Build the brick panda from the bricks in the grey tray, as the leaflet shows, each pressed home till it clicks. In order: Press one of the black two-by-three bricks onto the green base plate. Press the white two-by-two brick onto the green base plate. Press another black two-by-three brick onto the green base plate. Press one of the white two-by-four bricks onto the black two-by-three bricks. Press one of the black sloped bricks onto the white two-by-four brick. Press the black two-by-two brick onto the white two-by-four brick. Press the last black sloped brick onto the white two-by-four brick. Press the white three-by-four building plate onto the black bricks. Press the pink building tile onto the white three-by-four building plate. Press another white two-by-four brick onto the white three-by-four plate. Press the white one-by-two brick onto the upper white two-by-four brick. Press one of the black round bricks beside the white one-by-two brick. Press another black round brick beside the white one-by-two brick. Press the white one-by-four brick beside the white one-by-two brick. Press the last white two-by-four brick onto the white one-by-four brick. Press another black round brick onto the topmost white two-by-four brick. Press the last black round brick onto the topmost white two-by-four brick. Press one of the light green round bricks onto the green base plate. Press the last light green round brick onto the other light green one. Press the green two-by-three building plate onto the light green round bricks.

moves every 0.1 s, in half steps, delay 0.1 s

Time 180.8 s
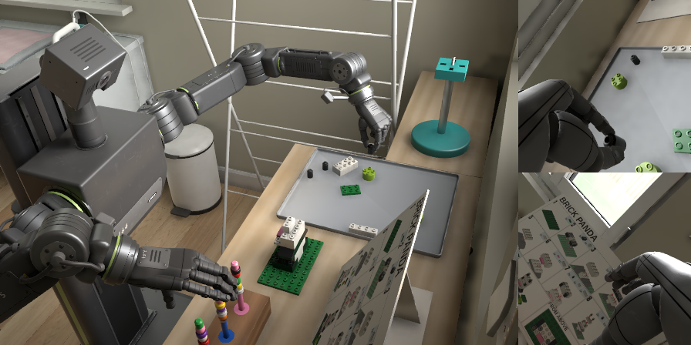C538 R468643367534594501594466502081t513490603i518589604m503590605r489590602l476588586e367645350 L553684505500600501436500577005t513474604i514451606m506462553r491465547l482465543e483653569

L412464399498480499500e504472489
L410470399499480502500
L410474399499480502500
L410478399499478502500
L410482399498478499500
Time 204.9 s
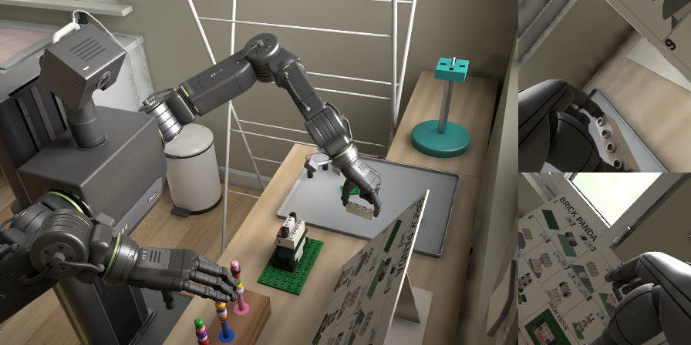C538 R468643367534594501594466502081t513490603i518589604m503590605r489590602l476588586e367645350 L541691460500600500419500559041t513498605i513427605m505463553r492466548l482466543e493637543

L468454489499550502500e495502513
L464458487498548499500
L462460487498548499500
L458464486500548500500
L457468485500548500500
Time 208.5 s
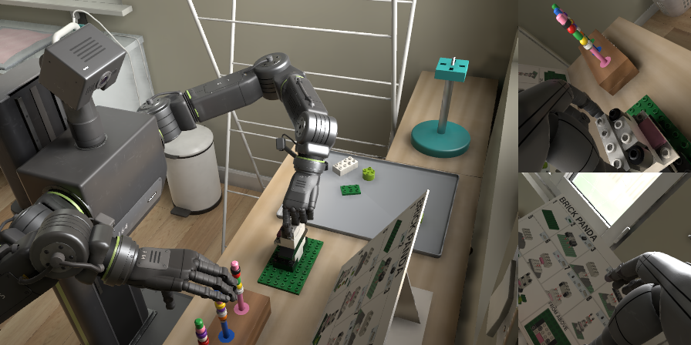C538 R468643367534594501594466502081t513490603i518589604m503590605r489590602l476588586e367645350 L505687445500600500542500591041t512498605i513427605m505462553r492465547l482465543e498647537

hold
hold
L499506502t502473498i502524497m500501501
L499512502t504459492i504537491
L499516502t504455490i504540488r500499500
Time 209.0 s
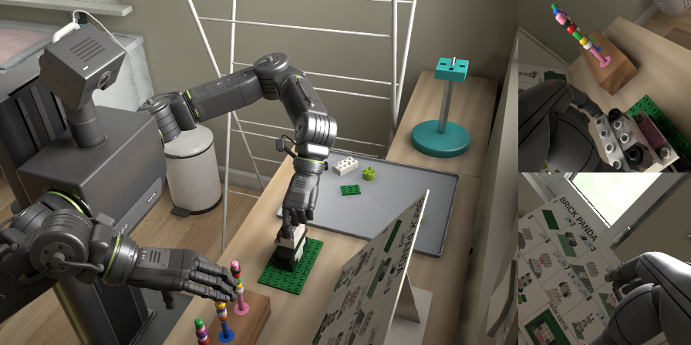C538 R468643367534594501594466502081t513490603i518589604m503590605r489590602l476588586e367645350 L504687445500600500542500591041t512498605i513428605m505462553r492465547l482465543e498647537

L499518502t504455489i504541487m500500499
L497518501i502542487
hold
Lt505456489
hold
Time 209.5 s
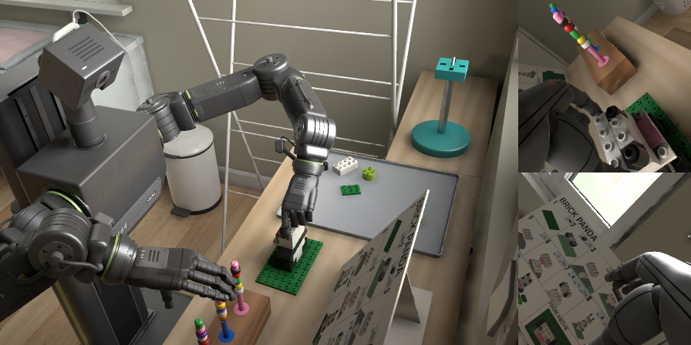C538 R467643367534594501594466502081t513490603i518589604m503590605r489590602l476588586e367645350 L504688445500600500542500591039t511496604i512427605m505463553r492464547l482465543e498648537

L501512503500500500500
L501512503
Lt505467494i504534493
L501506503t501489500i501512500
L501502503t500501500i500499500
Lt500501500
L501500503t500501500i500498500
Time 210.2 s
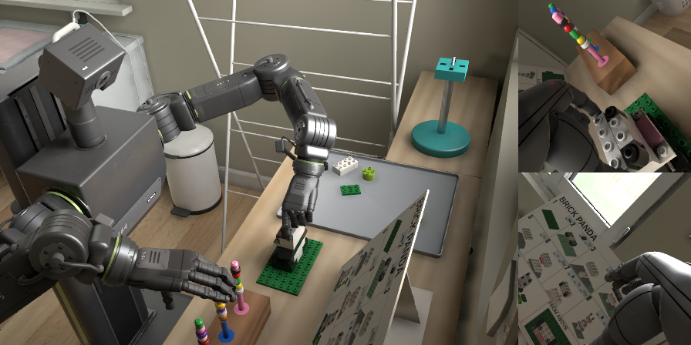C538 R468643367534594501594466502081t513490603i518589604m503590605r489590602l476588586e367645350 L504688445500600500543500591042t511498604i511425605m505463553r492464547l482465543e498648537

Lt500502500i500498500
Lt500505500i500495500m500500501r500501501l500500501
L499488504t501507500i501492500m500501505r500501504l500501503
L499474502t501505500i501494500m500500505r500501503
L499458502t501502500m500500505r500502503l501502503e496476494
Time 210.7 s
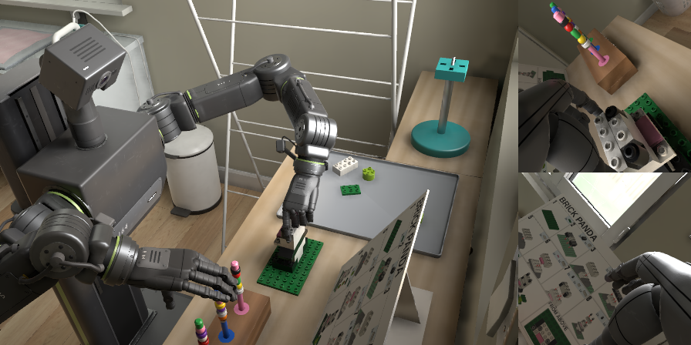C538 R468643367534594501594466502081t513490603i518589604m503590605r489590602l476588586e367645350 L505687446500600500542500591052t512504604i512417605m505463555r492465550l482466545e498648537

L497448501m500500505r500502503l501501503
L497458501
Lm500500503
Lr500500502l500500502
hold
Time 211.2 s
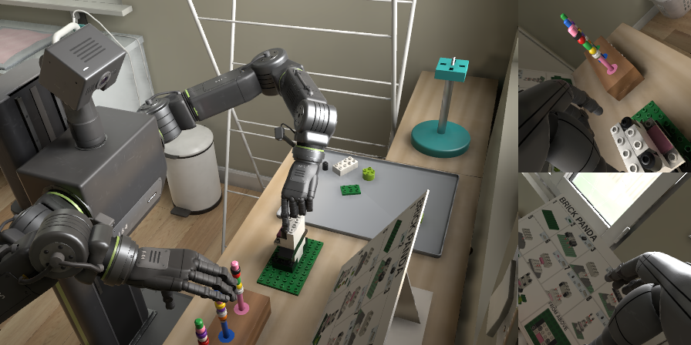C538 R468643367534594501594466502081t513490603i518589604m503590605r489590602l476588586e367645350 L504680445500600500542500591053t512505604i512416605m505463562r492467553l482467548e497644537

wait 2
Li501499501m500500504
Lt500502500i504498501m499497519
Lt500504499i506496500m499479536
Lt500505499i506496499m500459537r500499501
Li504497499m501451524
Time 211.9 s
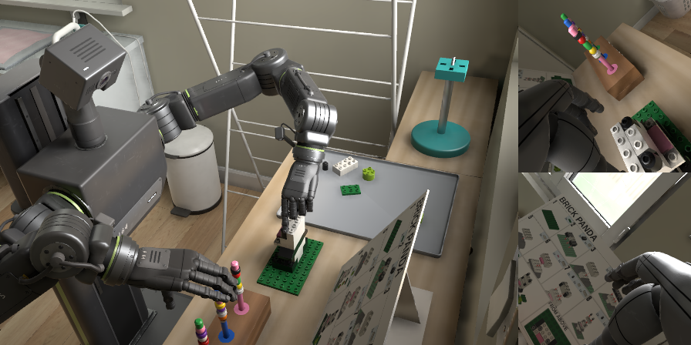C538 R468643367534594501594466502081t513490603i518589604m503590605r489590602l476588586e367645350 L504680445500600500542500591057t512507604i516414605m504460581r492467555l482467550e497644536

Lm501468508
Lm501482501
hold
L501498504t500498501i500502500m500504500
L504490512t500492501i500507500m500511500
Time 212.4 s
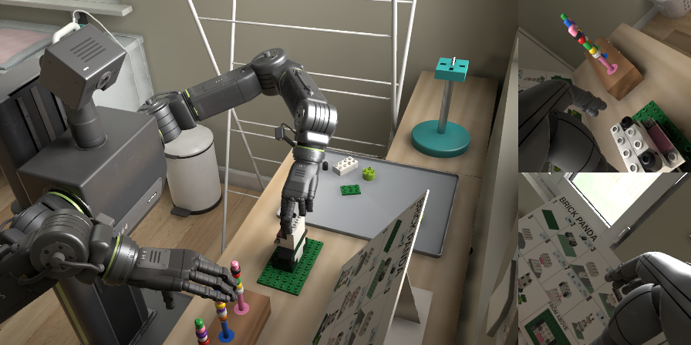C538 R468643367534594501594466502081t513490603i518589604m503590605r489590602l476588586e367645350 L504680445500600500542500591081t512510603i520413605m505411606r492466556l482467550e497644537

L510482525500496500500t500489501i500510500m500511500
L523480555500484500500t500488501m500512500
L536486585500472500500i501508499m500505499
L550494611500460500500i501503500m500505500e466508598
L557502623500456500500t500497498i500504500m500503500e457512604
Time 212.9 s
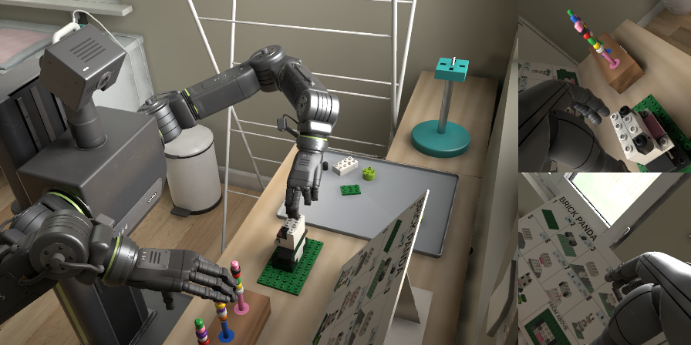C538 R468643367534594501594466502081t513490603i518589604m503590605r489590602l476588586e367645350 L507677451500600500538500593061t512498606i519424606m505425606r492466556l482467550e495644543

L559508629500454500500t500501500i500503500m500504500e452518600
L559514629500454500500t501486500i499511500m500510499r500500498l500500499e451526593
L559520629502452501500t500497500i500501500m499500500r499500500l501500500e450530584
L560524627502452501500t501489499i500504499m500504499r500500499l500500499e448530577
L558528626502452501500t500504499i500495499m500495500r500500501l500500501
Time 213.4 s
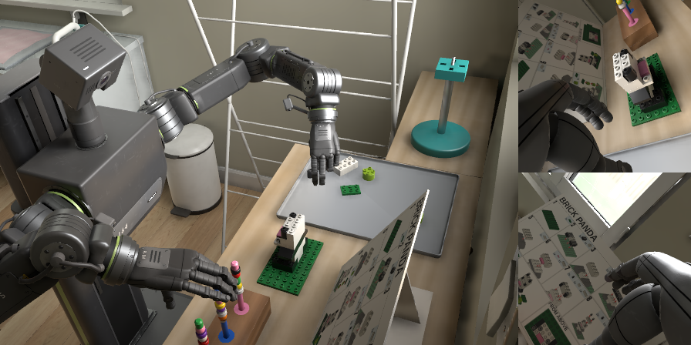C538 R468643367534594501594466502081t513490603i518589604m503590605r489590602l476588586e367645350 L521679479500600499502501600042t513489605i520434606m505434605r492466555l482467549e485648565

L558532626501452498500i500496500
L557538623501452498500m500496501
L557546622501452498500
L555554616502454501500
L551564609502456501500
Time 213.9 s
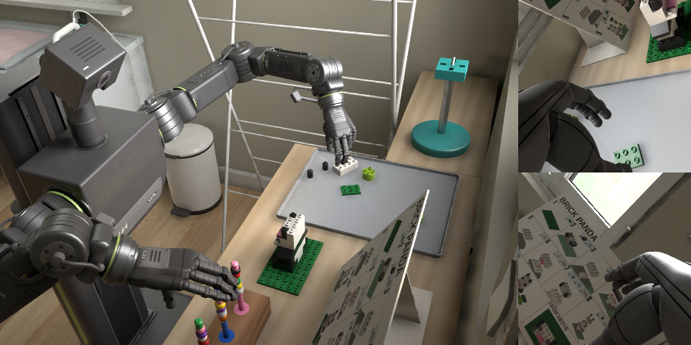C538 R468643367534594501594466502081t513490603i518589604m503590605r489590602l476588586e367645350 L533687506500600499467501594051t513492604i520429605m505429605r492466556l482467550e474656578

L540568586502462501500
L527570562501470498500
L513560534501482498500
L505544517
L501526504
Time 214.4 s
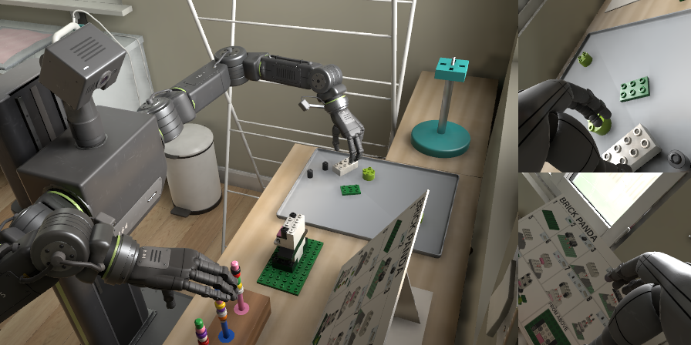C538 R468643367534594501594466502081t513490603i518589604m503590605r489590602l476588586e367645350 L542701523500600499444500583051t513492604i520429605m505429605r492466556l482467550e468661583

hold
hold
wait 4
L499498497
hold
hold
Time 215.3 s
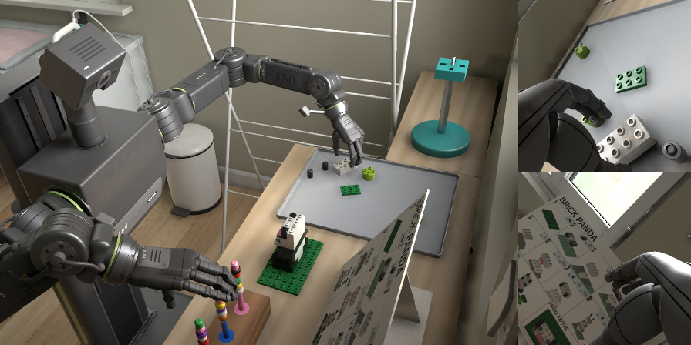C538 R468643367534594501594466502081t513490603i518589604m503590605r489590602l476588586e367645350 L542704524500600500443500582051t513492604i520429605m505429605r492466556l482467550e468661583

L498498499
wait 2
L498508499t500494500i500505500m500505500
L498518499
L498524499i500505500m500505500
L497522501t500495500i500505500m500505500
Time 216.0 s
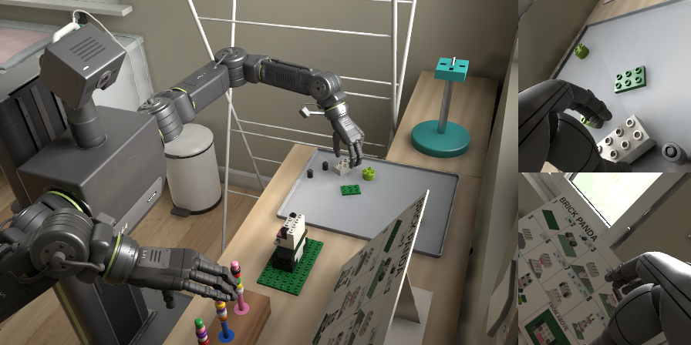C538 R468643367534594501594466502081t513490603i518589604m503590605r489590602l476588586e367645350 L542705523500600500443500582044t513489604i520432605m505432606r492466556l482467550e468661583

L497516501i500505500m500505500
Lt500496500i500505500m500505500
Lt500497500i500505500m500506500
L498498499t500496500i500505500m500506500
Li500505500m500506500
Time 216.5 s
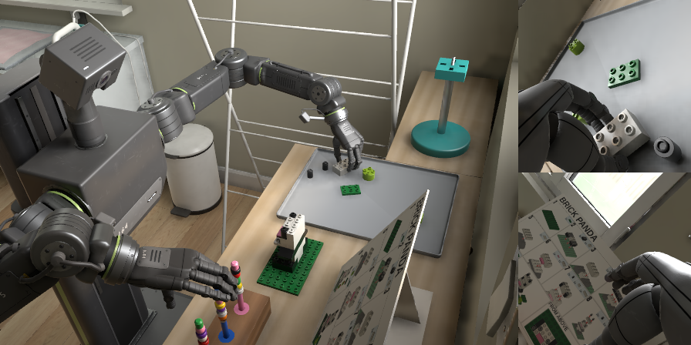C538 R468643367534594501594466502081t513490603i518589604m503590605r489590602l476588586e367645350 L542709523500600500443500582031t513483604i520439605m505439606r492466556l482467550e468662583

L498496499t500501500i500503500m500500499
L498484499t500492499i500503499m500504498r500500499l500500499
L498470499t501483496i499506498m500507497r500500497l500500498
L497456501t502477494i499509498m500510497l501500498
L497452501i499509498l501500498
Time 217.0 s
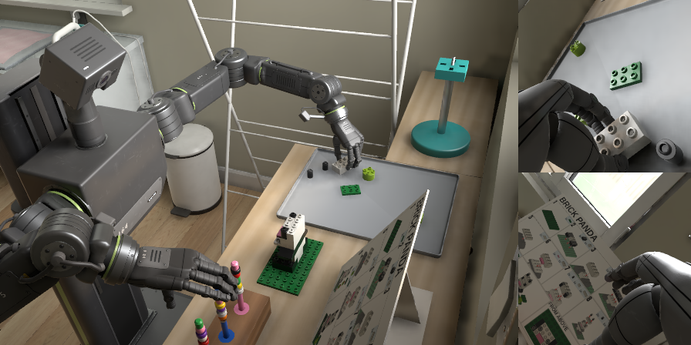C538 R468643367534594501594466502081t513490603i518589604m503590605r489590602l476588586e367645350 L542707523500600500443500582028t513482604i520442605m505442605r492466555l482467550e468662583

L497464501i499511497m499511496r500500498l501500498
Lr500500498
Lr500500498l500500498
hold
Lt501479494r500500498l500500498
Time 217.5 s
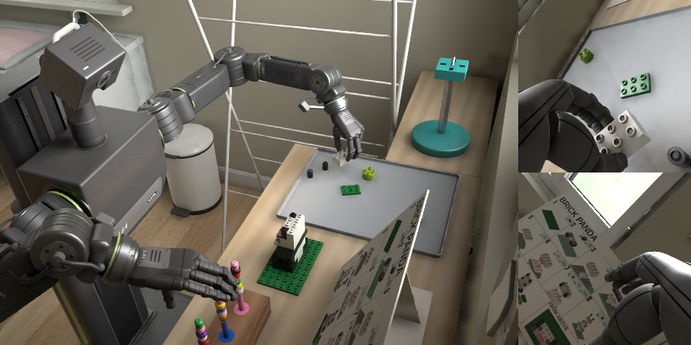C538 R468643367534594501594466502081t513490603i518589604m503590605r489590602l476588586e367645350 L542700523500600500443500582026t513482604i520442605m505443605r492466551l482467546e468661583

L498496499
L497482497
L494464492500498500500r500499498l500499498
L485440471500492500500
L474422448500486500500
L458418420499480502500e519472483
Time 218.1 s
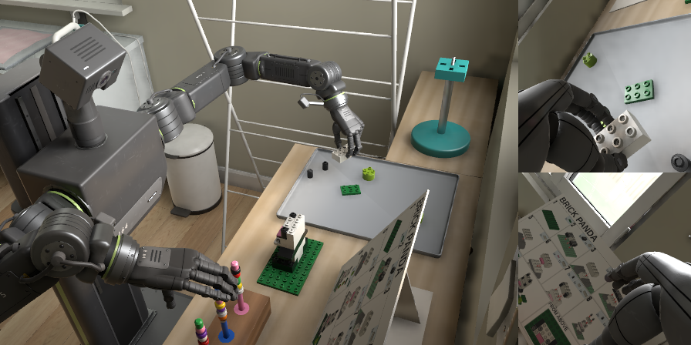C538 R468643367534594501594466502081t513490603i518589604m503590605r489590602l476588586e367645350 L541696522500600500442500581026t513482604i520443605m505443605r492466548l482466544e468660583

L449424402499478502500r499499499l500499499e524466479
L441436389499478502500e534462469
L439446383499478502500e538458463
L437456378497478501500
L435464376497478501500
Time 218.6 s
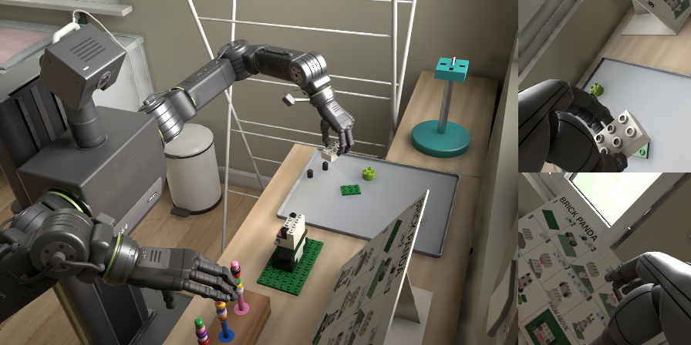C538 R468643367534594501594466502081t513490603i518589604m503590605r489590602l476588586e367645350 L531681501499600500430499572026t513482604i520443605m505443605r491465547l482465543e474654578

L434470373497478501500
L434476373497478501500
L434482373497478501500e548428405
L432486373497478501500e536406392
L433492375497478501500e522396381
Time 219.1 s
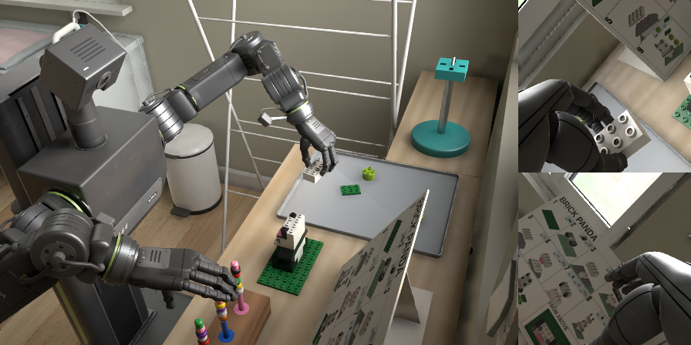C538 R468643367534594501594466502081t513490603i518589604m503590605r489590602l476588586e367645350 L518674474499600499420500559026t513482604i520443605m505443605r491465547l482465542e485642563

L436500380497478501500e508396374
L444510394498482499500e504422381
L454520414498486499500e504450398
L470526445
L486528474497496501500
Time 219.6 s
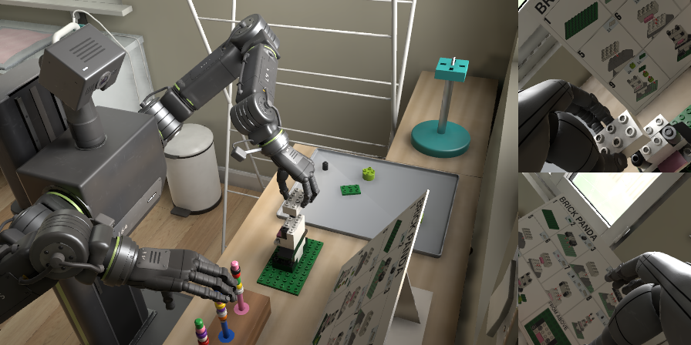C538 R468643367534594501594466502081t513490603i518589604m503590605r489590602l476588586e367645350 L505675450499600499412500547026t513481604i520443605m505443605r491465547l482465542e488623538

L494524494
L497518501
hold
L499504502
hold
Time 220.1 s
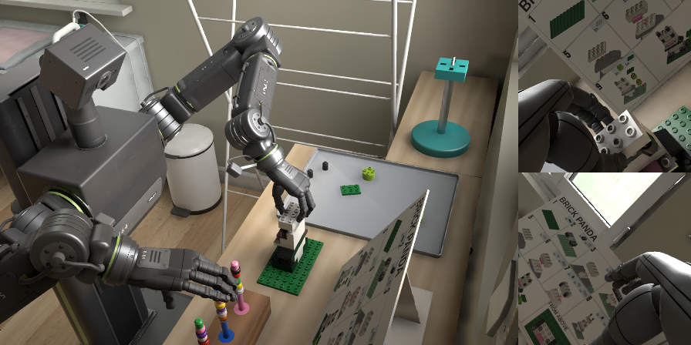C538 R468643367534594501594466502081t513490603i518589604m503590605r489590602l476588586e367645350 L503680446498600498411500545026t513482604i520443605m505443605r491465547l482465542e489623533

hold
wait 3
L499498504t502478494m500510497r500499500
L500500506
hold
hold
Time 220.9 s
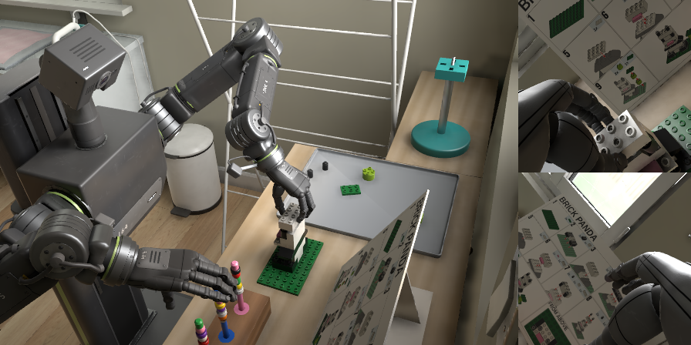C538 R468643367534594501594466502081t513490603i518589604m503590605r489590602l476588586e367645350 L503680446498600498411500546026t513481604i520443605m505443605r491464547l482465542e489623533

hold
hold
L499500502503498499500
L499502502503494497500
hold
L497504501
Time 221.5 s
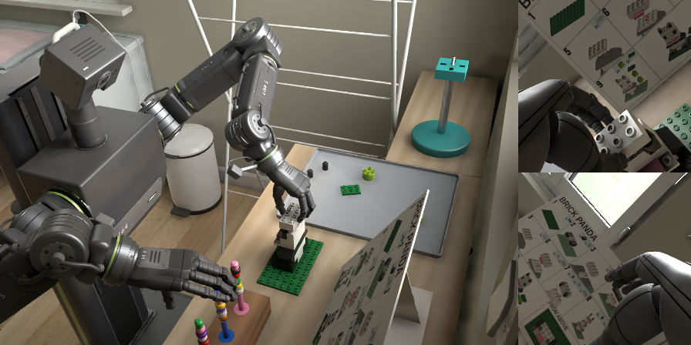C538 R468643367534594501594466502081t513490603i518589604m503590605r489590602l476588586e367645350 L503681446499600499410500545026t513481604i520443605m505442605r491464547l482465542e489623533

L497506501
L499506502
L499508502
L499508502
hold
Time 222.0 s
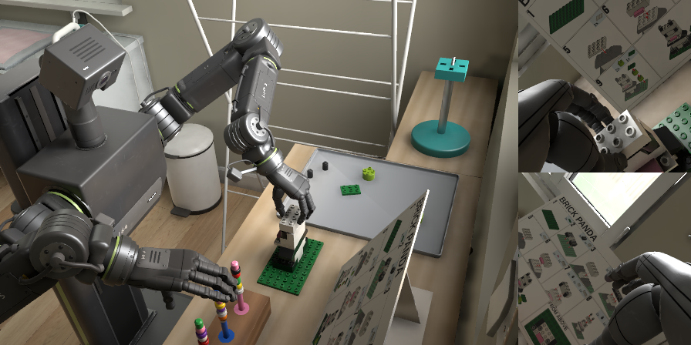C538 R468643367534594501594466502081t513490603i518589604m503590605r489590602l476588586e367645350 L503682446500600499410500543026t513481604i520443605m505443605r491464547l482465542e489623532

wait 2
L499508504t504468488i498516495m500515494l500500501
L499510504t505461482i497520493m499519492
L499514504t505461481
L499520502t505460481i497522492m499520491
L499522502t506461481m500521491
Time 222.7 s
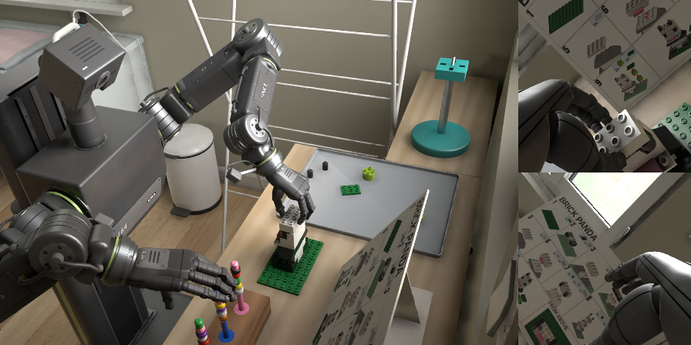C538 R467643367534594501594466502081t513490603i518589604m503590605r489590602l476588586e367645350 L503682446500600499410501543025t513480604i519443605m504443605r491464547l482465543e490623532

L501526504
hold
L501520504t505461481l500500499
hold
hold
L500510506t503479494i500511497m502511496
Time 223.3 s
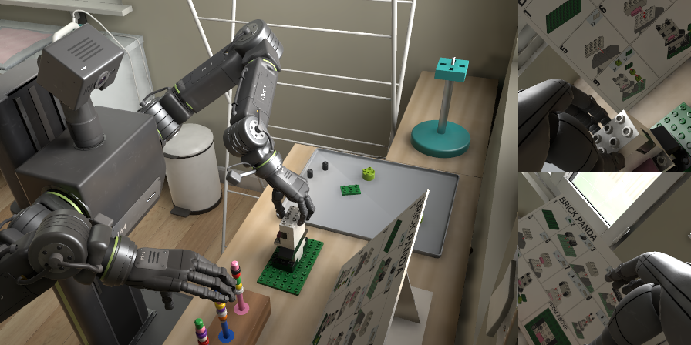C538 R467643367534594501594466502081t513490603i518589604m503590605r489590602l476588586e367645350 L503683446500600499410501544025t511480604i517443605m501443605r491464547l481465542e490624532

L500502506t501500500i500501500m500501500l500500501
Lt500501500i500499500m500499500
L501502504t500501500i500498500m499499500
L499500504t500501500i500498500m499498500
L499496504t500501500i500497500m499497500
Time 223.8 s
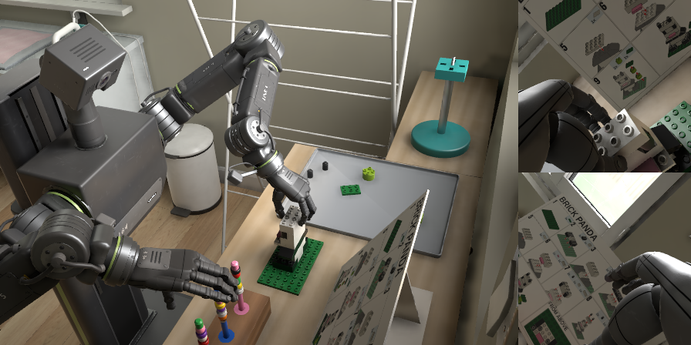C538 R468643367534594501594466502081t513490603i518589604m503590605r489590602l476588586e367645350 L503684446500600499410500543030t512483604i518441605m501441605r491464547l481465543e490624532

L499484502t500507500i500493500m501492500r500502502l501501502
L500470506500502500500t501505500i501494500m503494500r500501502l501500503e490486509
L507458528500508500500t501503500i502497500r500502505l501501504e486492540
L516458558500518500500i502499500m503499500r500500504e482506576
L526470590500528500500t500499500r500501503l500500502e481534614
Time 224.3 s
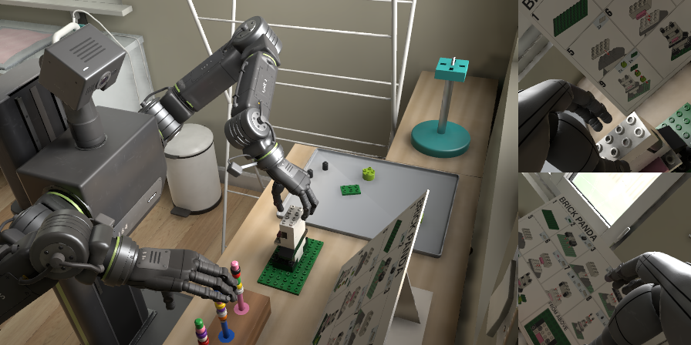C538 R468643367534594501594466502081t513490603i518589604m503590605r489590602l476588586e367645350 L504679448500600499411500546042t512488604i519434605m504434605r492466551l482466547e489623534

L534488609500538500500r500500502l500500501e477556634
L537504619500544500500r500500502l500500501e472574636
L538514621500546500500r500500502l500500501e462580629
L536518621500546500500
L536522621502546501500r500500501l500500501
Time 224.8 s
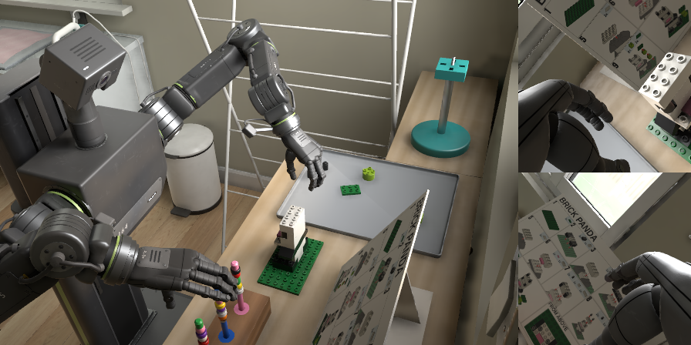C538 R468643367534594501594466502081t513490603i518589604m503590605r489590602l476588586e367645350 L511677471499600499428500569041t512488604i520434605m505434605r492466554l482466549e483634560

L537526619503546499500
L537528619503548499500
L538532617501548498500l501501500
L536534616501548498500
L536540614501546498500l501501500
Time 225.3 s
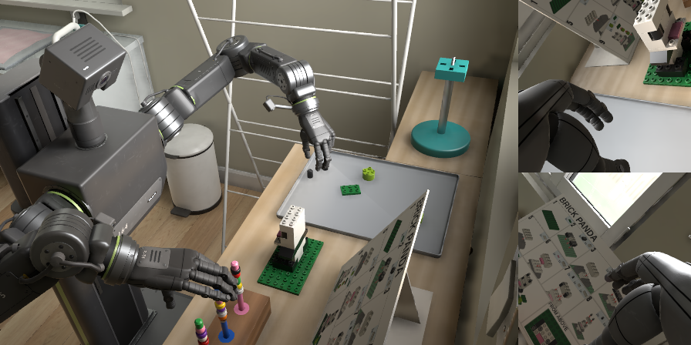C538 R468643367534594501594466502081t513490603i518589604m503590605r489590602l476588586e367645350 L519683497499600499455500589041t512488604i520434605m505434605r492466555l482467549e472651579

L535546612503546499500l500500501
L533554607503546499500
L531560600501546498500
L523564580501538498500
L516564558501530498500
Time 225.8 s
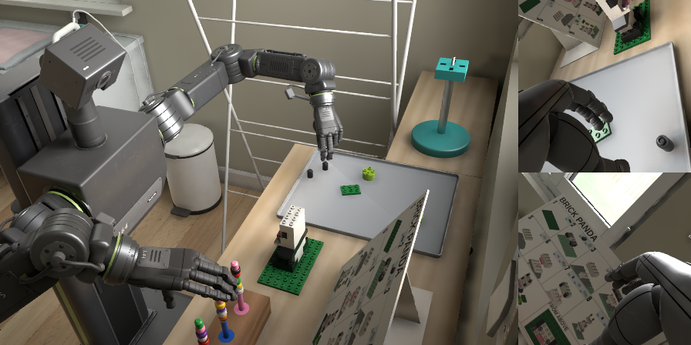C538 R468643367534594501594466502081t513490603i518589604m503590605r489590602l476588586e367645350 L527694519499600499487501599041t512488604i520434605m505434605r492466555l482467550e466659584

L508554532
L504540514
L501522504
L498510499
L498502499
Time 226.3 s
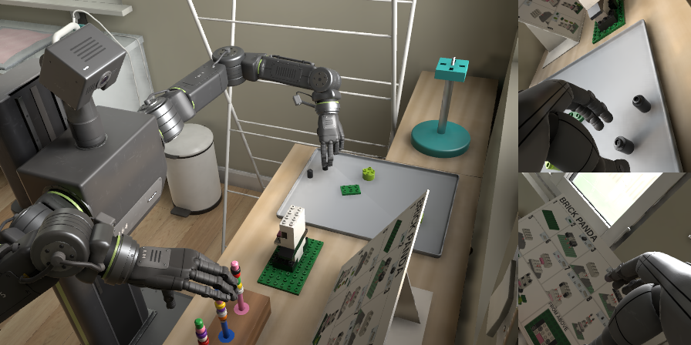C538 R468643367534594501594466502081t513490603i518589604m503590605r489590602l476588586e367645350 L529704525500600500497500600041t512488604i520434605m505434605r492466555l482467550e466661584

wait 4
L499498497
hold
hold
hold
L497510501t500497500i500503500m500503500
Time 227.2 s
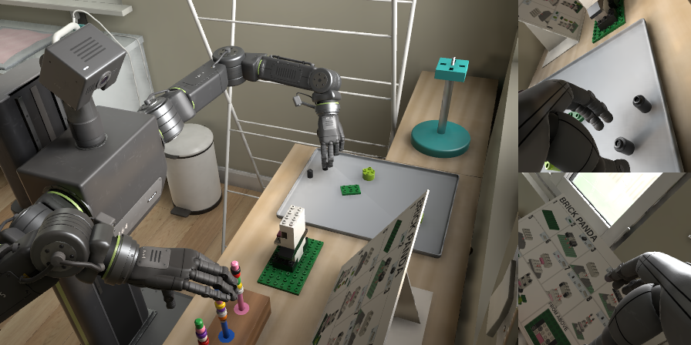C538 R468643367534594501594466502081t513490603i518589604m503590605r489590602l476588586e367645350 L529704525500600500497500600041t512488604i520434605m505434605r492466555l482467550e466661584

L496518499t500495500i500505500m500505500
L498524499m500505500
L498522499t500496500i500505500m500505500
L498514499t500496500i500505500m500505500
L497508501i500505500m500505500
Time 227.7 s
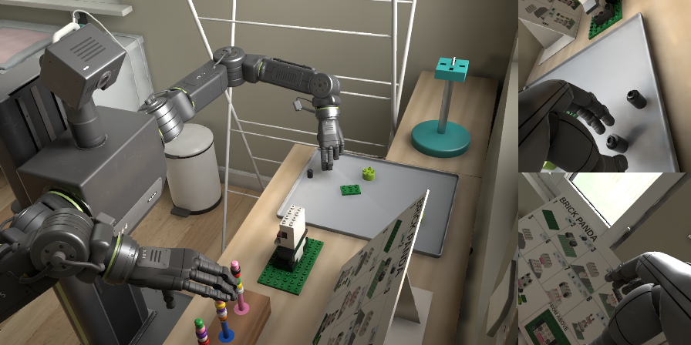C538 R468643367534594501594466502081t513490603i518589604m503590605r489590602l476588586e367645350 L529708525500600500497500600030t513483604i520440605m505440605r492466555l482467550e466661584

Lt500496500i500505500m500505500
Lt500496500i500505500m500505500
Lt500496500i500505500m500505500
Lt500496500i500505500m500505500
Lt500496500i500505500m500505500
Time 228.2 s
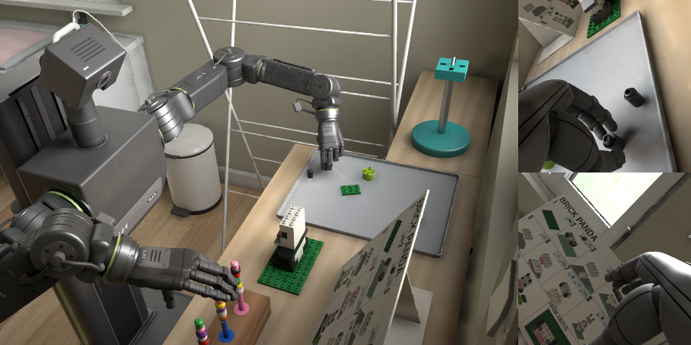C538 R468643367534594501594466502081t513490603i518589604m503590605r489590602l476588586e367645350 L528709525500600500497500600018t513478604i520447605m505447605r492466555l482467550e466662584

L498496499t500496500i500505500m500505500
L498484499t500496500i500505500m500506500
L498470499t500499500i500503500m500501500
L498456499t500494498i499502499m500502498l500500499
L497452501t501488496i499504498m500504497r500500498l500500498
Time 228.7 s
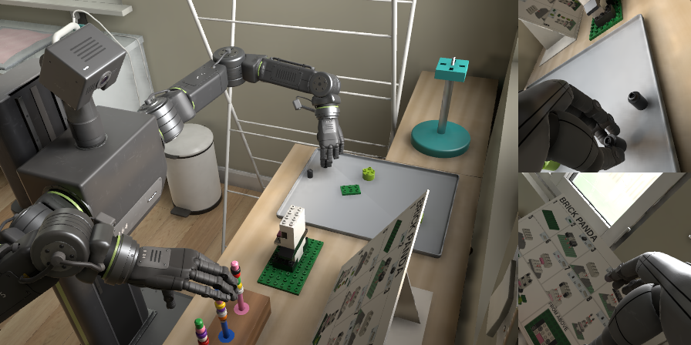C538 R468643367534594501594466502081t513490603i518589604m503590605r489590602l476588586e367645350 L528706525500600500497500600011t513476605i520452606m505452606r492466555l482467550e466661584

L498462499t502485495i499506497m500506496l501500498
Lr500500498l501500498
Lt501487496i499507497m499507497r500500498l501499498
Lr500500498
Lr500500498l500500498
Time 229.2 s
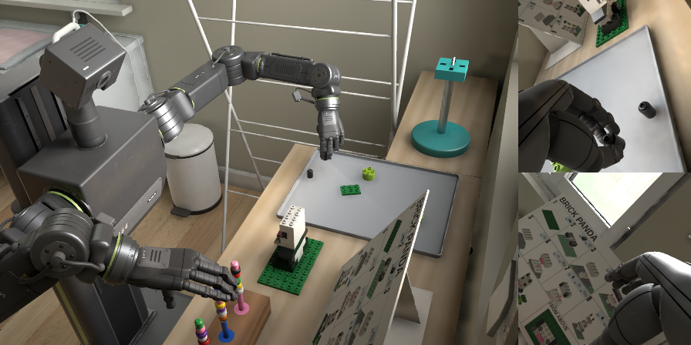C538 R468643367534594501594466502081t513490603i518589604m503590605r489590602l476588586e367645350 L528700525500600500497500600008t513473604i521452605m505452605r492466552l482466547e466661584

L497496501
L498484499i498506498r500500498l500500498
L498466495
L492440480
L485420463r500499498l500499498
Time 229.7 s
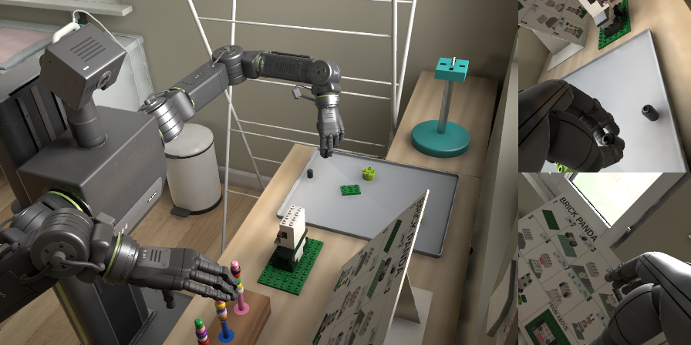C538 R468643367534594501594466502081t513490603i518589604m503590605r489590602l476588586e367645350 L528697524500600500497500600008t513473604i520453605m504452605r492466550l482466545e467660584

L476410436499498502500
L468412415
L463422398
L460432389499498502500r500499499
L456444383e537456462
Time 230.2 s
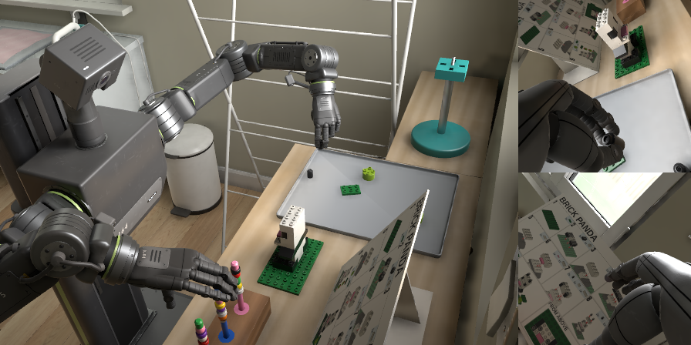C538 R468643367534594501594466502081t513490603i518589604m503590605r489590602l476588586e367645350 L523680509499600500496500600008t513473604i520453605m504452605r492465548l482465543e471655580

L455454380497496501500e539452454
L454462378e539450448
L454468376e542452440
L455476374497498501500e543452432
L455482374497498501500e543452426
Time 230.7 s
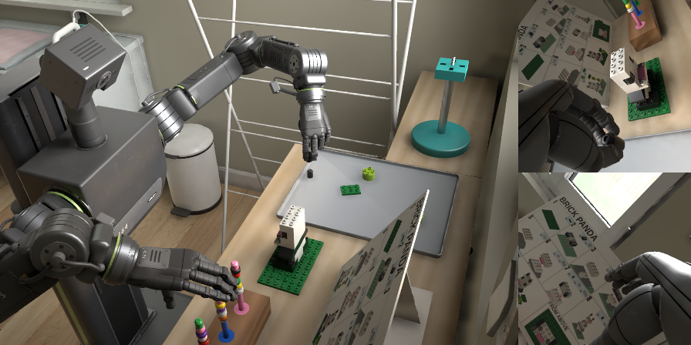C538 R468643367534594501594466502081t513490603i518589604m503590605r489590602l476588586e367645350 L514671483499600500494500600008t513473604i520453605m504452605r492464547l482465543e480645570

L455490374497496501500e540456421
L455498379e537460418
L460510395e530470426
L469520417e524480438
L482526449e515492463
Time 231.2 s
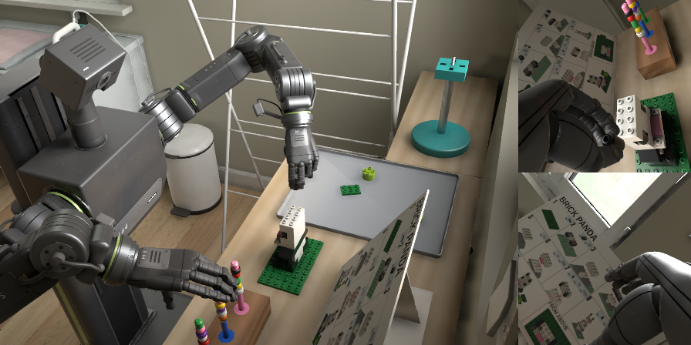C538 R468643367534594501594466502081t513490603i518589604m503590605r489590602l476588586e367645350 L506669459498600500492500600008t513473604i520453605m504452605r492464547l482465543e488636554

L491528476
L496524494
L497518501
hold
hold
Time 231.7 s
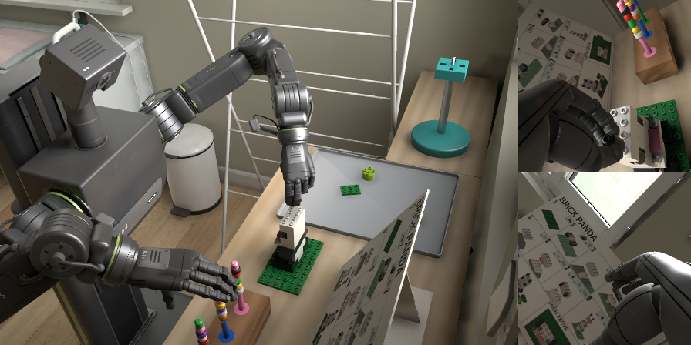C538 R468643367534594501594466502081t513490603i518589604m503590605r489590602l476588586e367645350 L503675452498600499492501600008t513473604i520453605m504452605r492464547l482465543e490635549

L499500502
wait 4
L499500504
hold
hold
L499498502
hold
hold
L499500504497500501500
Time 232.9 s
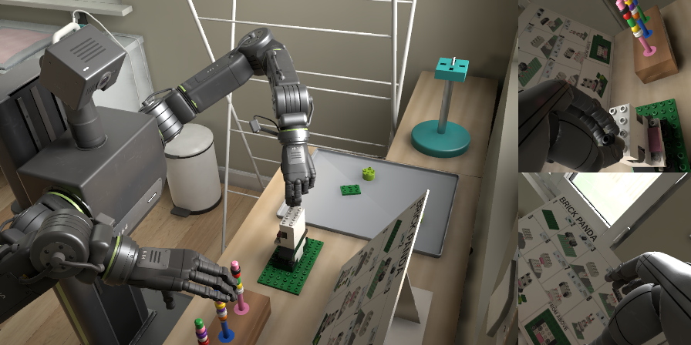C538 R468643367534594501594466502081t513490603i518589604m503590605r489590602l476588586e367645350 L504675452498600499492501600008t513473604i520453605m504452605r492464547l482465543e490636549

L501504504
L500506506
L499506504
L499506504
L497506501
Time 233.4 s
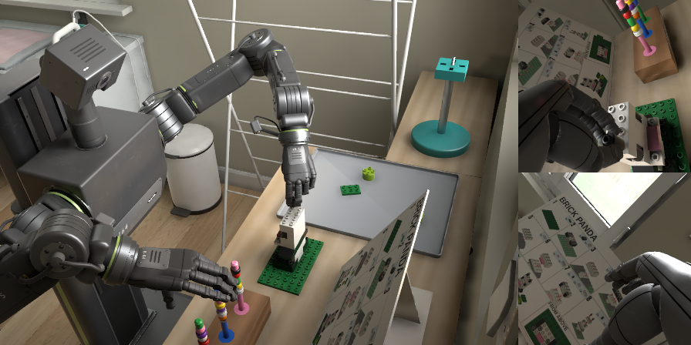C538 R468643367534594501594466502081t513490603i518589604m503590605r489590602l476588586e367645350 L504676453497600498492502600008t513473604i520453605m504452605r492464547l482465543e490637550

L499506502t500488496i498508497m501507497
L499506502
hold
hold
L497498501
